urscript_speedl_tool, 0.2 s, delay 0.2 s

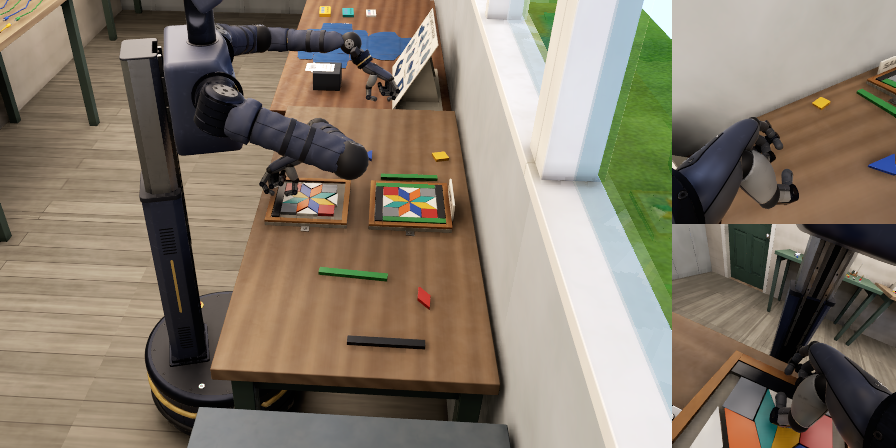R -163 1066 1628, -5 94 -35, -100 -4 5, 17, tips 17 24 107, 17 68 108, 6 45 63, -10 43 56, -22 42 51. L 156 983 2082, 2 94 -34, -100 4 5, 19, tips 17 -23 106, 17 -70 108, 6 -44 74, -10 -40 66, -22 -39 59. Base. Camera 1095, 0 58 81, 100 0 0

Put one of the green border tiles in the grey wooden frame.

speedl(in_tool([0.157, -0.127, 0.014, -0.30, -0.03, 0.83]), a=5) # right
rq_move(217) # right
set_thumb([0.000, 0.000, 0.000]) # right
set_index([0.000, 0.000, 0.000]) # right
set_middle([0.000, 0.000, 0.019]) # right
set_ring([0.000, 0.002, 0.007]) # right
set_little([0.000, 0.002, 0.005]) # right
speedl(in_tool([0.000, 0.000, 0.000, 0.00, 0.00, 0.00]), a=5) # left
rq_move(203) # left
set_thumb([0.000, 0.000, 0.000]) # left
set_index([0.000, 0.000, 0.000]) # left
set_middle([0.000, 0.000, 0.000]) # left
set_ring([0.000, 0.000, 0.000]) # left
set_little([0.000, 0.000, 0.000]) # left
set_base([0.000, 0.000, 0.00])
